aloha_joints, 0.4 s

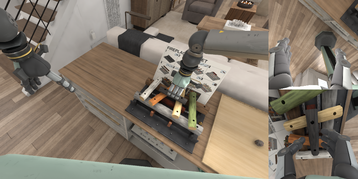R joints 104 35 -116 98 -71 11 3, 539 -198 195, -3 2 -100, -86 52 3, 45, tips 0 -32 145, 23 30 147, 0 31 147, -23 30 147. L joints 160 62 -140 131 -85 31 -123, 376 344 382, 0 0 -100, 0 -100 0, 126, tips 0 76 145, 23 -74 147, 0 -74 147, -23 -74 147. Torso joints 749. Base. Camera 129 7 732, 60 5 -80, 8 -100 0
[2.800, 1.086, -2.442, 2.294, -1.476, 0.540, -2.143, 1.00, 0.000, 0.076, 0.145, 0.023, -0.074, 0.147, 0.000, -0.074, 0.147, -0.023, -0.074, 0.147, 1.823, 0.603, -2.023, 1.707, -1.238, 0.195, 0.058, 0.36, 0.000, -0.032, 0.145, 0.023, 0.030, 0.147, 0.000, 0.031, 0.147, -0.023, 0.030, 0.147, 0.749, 0.000, 0.000, 0.000]

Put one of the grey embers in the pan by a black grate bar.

[2.799, 1.085, -2.442, 2.294, -1.474, 0.539, -2.142, 1.00, 0.000, 0.076, 0.145, 0.023, -0.074, 0.147, 0.000, -0.074, 0.147, -0.023, -0.074, 0.147, 1.920, 0.790, -2.062, 1.834, -1.275, 0.203, 0.116, 0.36, 0.000, -0.033, 0.145, 0.023, 0.031, 0.147, 0.000, 0.031, 0.147, -0.023, 0.031, 0.147, 0.749, 0.000, 0.000, 0.000]
